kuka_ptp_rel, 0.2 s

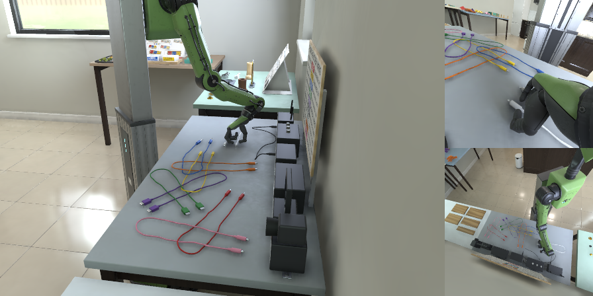R joints 12 3 54 -108 -151, 293 -232 5, -13 -33 -93, -92 39 -1, 10, tips 18 29 106, 17 66 107, 6 43 74, -10 41 66. Torso joints 903. Base. Camera -511 -1519 663, 45 80 -41, 87 -49 0

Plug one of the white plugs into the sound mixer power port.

PTP_REL {A1 0.93, A2 0.18, A3 -3.19, A4 2.00, A5 -0.36}
GRIP(10.8)
